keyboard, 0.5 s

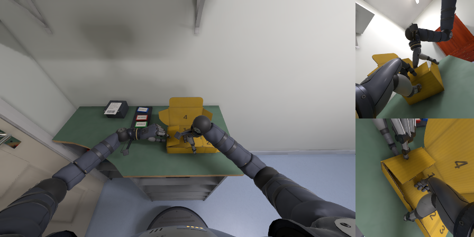R 68 580 337, 13 95 -28, -39 31 87, 85, tips 15 -3 125, 21 97 125, 4 96 126, -13 96 122, -27 97 106. L -63 545 360, 76 65 8, -65 76 -6, 15, tips 16 -27 124, 16 -70 126, 6 -43 70, -10 -40 63, -21 -39 57. Base. Head -2 47. Camera 1462, 0 73 68, 100 0 0

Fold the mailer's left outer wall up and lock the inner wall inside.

R> z2 index 0 0 -1 middle 1 0 -1 L> d12 f2 k1 j6 z21 thumb -1 14 1 index -1 -17 0 middle 0 -1 2 ring 1 1 2
